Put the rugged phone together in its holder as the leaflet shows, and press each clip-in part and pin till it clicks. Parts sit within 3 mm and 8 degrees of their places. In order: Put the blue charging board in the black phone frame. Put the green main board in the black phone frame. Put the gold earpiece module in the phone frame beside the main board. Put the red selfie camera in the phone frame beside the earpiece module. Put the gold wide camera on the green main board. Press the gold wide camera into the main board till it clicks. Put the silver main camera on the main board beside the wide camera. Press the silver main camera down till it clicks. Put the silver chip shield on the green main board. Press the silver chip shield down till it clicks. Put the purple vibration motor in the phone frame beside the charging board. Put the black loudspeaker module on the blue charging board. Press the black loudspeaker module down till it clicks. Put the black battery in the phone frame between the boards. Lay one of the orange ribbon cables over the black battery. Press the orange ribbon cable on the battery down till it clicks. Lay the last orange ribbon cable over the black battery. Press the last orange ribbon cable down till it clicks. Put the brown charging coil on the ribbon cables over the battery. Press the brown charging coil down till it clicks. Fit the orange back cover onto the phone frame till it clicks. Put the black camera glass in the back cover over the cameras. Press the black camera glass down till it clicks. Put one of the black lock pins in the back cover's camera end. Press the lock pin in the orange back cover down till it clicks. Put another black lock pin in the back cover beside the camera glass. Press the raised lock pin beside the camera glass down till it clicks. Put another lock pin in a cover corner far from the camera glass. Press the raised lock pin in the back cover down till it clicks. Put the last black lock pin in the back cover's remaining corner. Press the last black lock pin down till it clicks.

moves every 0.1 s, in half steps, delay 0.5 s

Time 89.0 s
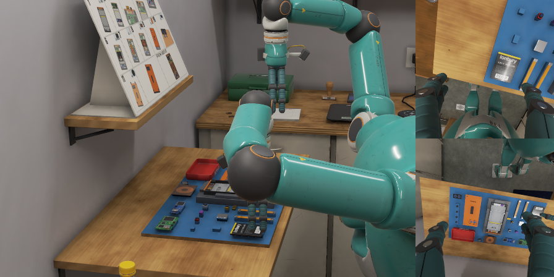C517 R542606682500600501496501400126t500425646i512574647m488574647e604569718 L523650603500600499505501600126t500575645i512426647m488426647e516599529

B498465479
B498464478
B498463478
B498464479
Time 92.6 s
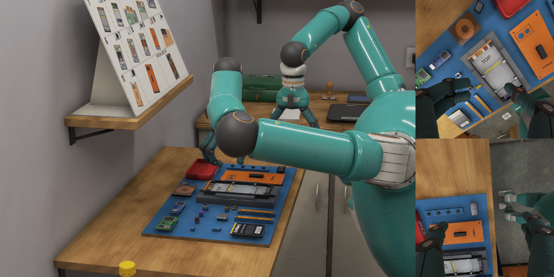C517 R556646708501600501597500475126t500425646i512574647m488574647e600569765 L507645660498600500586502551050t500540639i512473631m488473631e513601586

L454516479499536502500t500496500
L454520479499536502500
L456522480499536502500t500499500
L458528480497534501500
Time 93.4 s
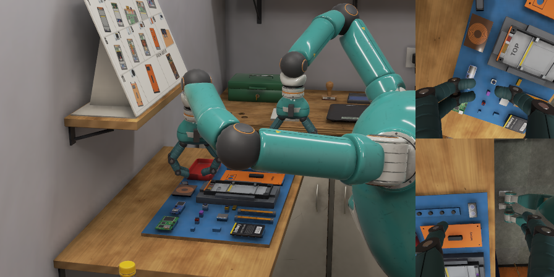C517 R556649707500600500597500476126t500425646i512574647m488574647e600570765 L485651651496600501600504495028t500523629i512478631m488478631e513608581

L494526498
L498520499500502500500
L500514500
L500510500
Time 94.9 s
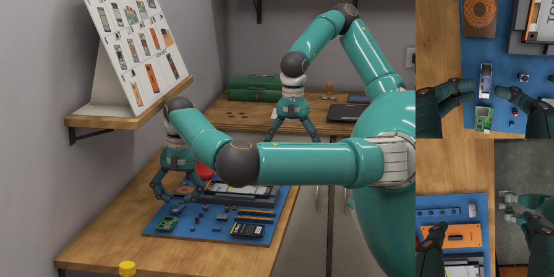C517 R556649707500600500597500475126t500425646i512574647m488574647e600570765 L478664647495600501597505475028t500523629i512478631m488478631e512614579

L500512500
L500508500
L500504500
hold
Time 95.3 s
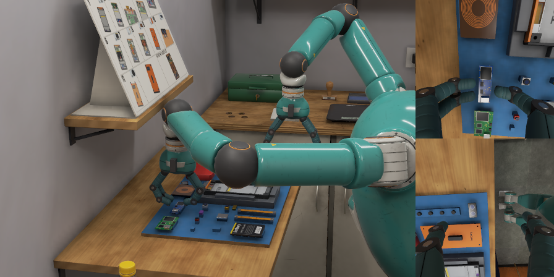C517 R556649707500600500597500475126t500425646i512574647m488574647e600570765 L478667648497600500597503474028t500523629i512478631m488478631e512616580

Lt500496500i500504500m500504500
Lt500495500i500505500m500505500
Li500505500m500505500
Lt500497500i500505500m500505500
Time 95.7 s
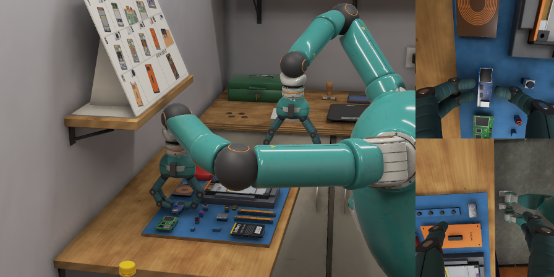C517 R556649707500600500597500475126t500425646i512574647m488574647e600570765 L478669648498600500597502474028t500523629i512478631m488478631e512617580

Lt500497500i500505500m500505500
Lt500502500i500502500m500501500
Lt500500499i500501499m500501499
Lt500499498
Lt500497499i500502499m500503499
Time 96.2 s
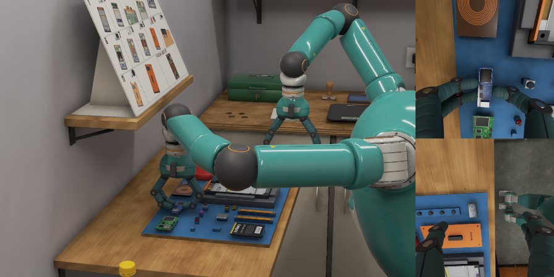C517 R556649707500600500597500475126t500425646i512574647m488574647e600570765 L478669648498600500597502474018t500519630i512483631m488483631e512617580

hold
hold
L500498500502500501500
L502492501501500503500
L510476503
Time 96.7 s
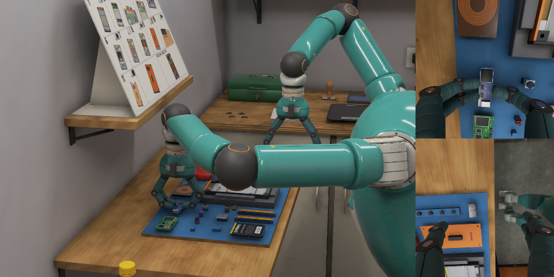C517 R556649707500600500597500475126t500425646i512574647m488574647e600570765 L478669648497600500597502474017t500519629i512485630m488485631e512617580

R502500501 L523458507t500497499i500503499
L550454514499500497500e504468499
L577458522499500496500m500503499e503470503
L597466531499500496500
L609480533498500493500
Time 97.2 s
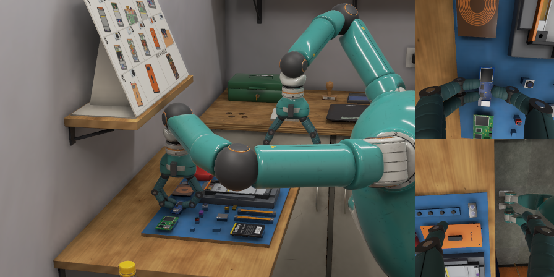C517 R556649707500600500597500475126t500425646i512574647m488574647e600570765 L479665648496600500597504474016t500518629i512486630m488486631e512616580

L612488536498500493500
L612496536498498493500
L607504532499498491500
L596510528498500493500
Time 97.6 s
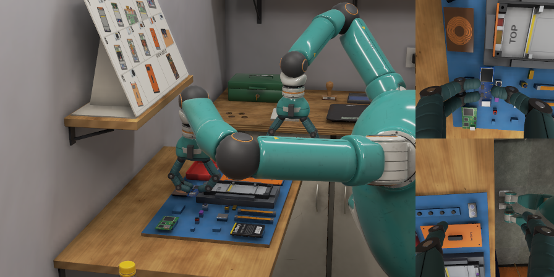C517 R556649707500600499597500475126t500425646i512574647m488574647e600569765 L494658653498600500597502474015t500518630i512486631m488486631e512610580

L574516524500500494500e495500534
L551520516499500496500
L525520508
L508516502
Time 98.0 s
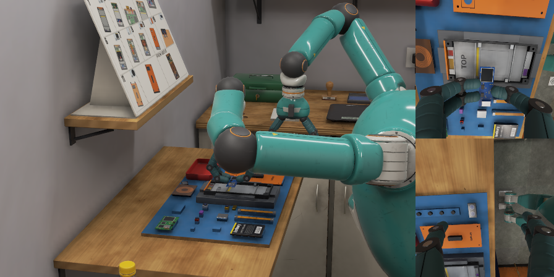C517 R556649708500600500597500475126t500425646i512574647m488574647e600569765 L521657660503600498597496475015t500518630i512486631m488486631e511609586

L500510500501500498500
L498506499
hold
hold
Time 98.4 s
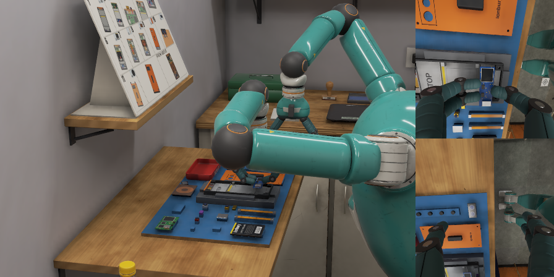C517 R556649708500600500597500475126t500425646i512574647m488574647e600570765 L530660663505600497597494475014t500518630i512486630m488487630e510610592

L500500500
Lt500498499i500502499
Li500502500m500501500
Lt500496501i500504501m500504501
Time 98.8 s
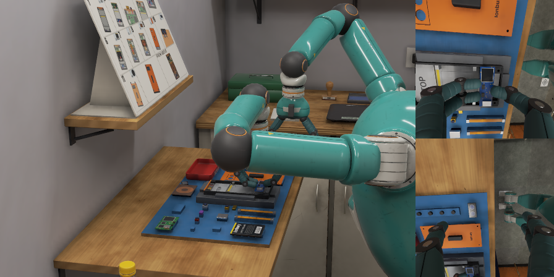C517 R556649708500600499597500475126t500425646i512574647m488574647e600570765 L530662663506600498597494475014t500518630i512487630m488487630e510611592

Lt500496501
Lt500496501i500504501m500504501
Lt500496500i500505500m500505500
Lt500496500
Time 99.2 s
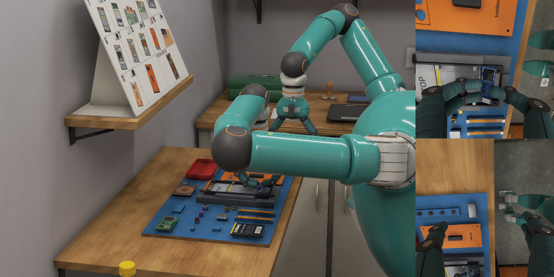C517 R556649708500600500597500475126t500425646i512574647m488574647e600570765 L530662663506600498597494475009t500515628i512489630m488489630e510611592

Lt500498500i500500499m500500499
L490492497t500510500i500488500m500488500
L475480492501500503500t500515500i500483500m500483500
L450476484
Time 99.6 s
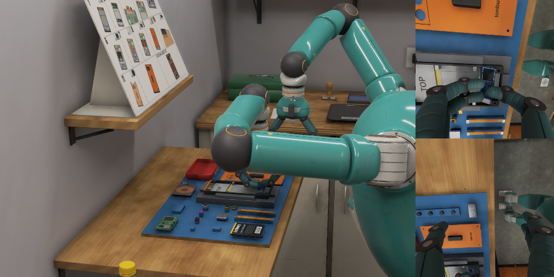C517 R556649708500600500597500475126t500425646i512574647m488574647e600570765 L530662663506600498597494475000t500510629i512494631m488494631e510611592

L426480476501500504500t500507501
L406488472500500506500t500502500
L396496469502500507500
L391504467502500507500e505504470
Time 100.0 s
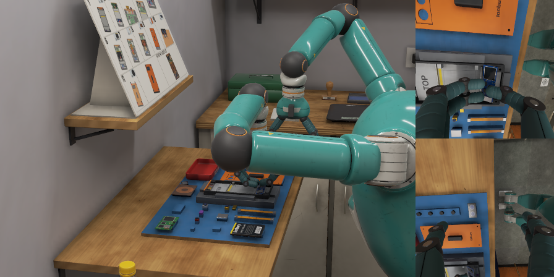C517 R556649708500600499597500475126t500425646i512574647m488574647e600570765 L528660663505600498597494475014t500517629i512486631m488486631e510610590

L389508465502500507500e505502477
L395512469502502507500e503508484
L402518471501502509500e500510494
L424528476500500506500e499514496
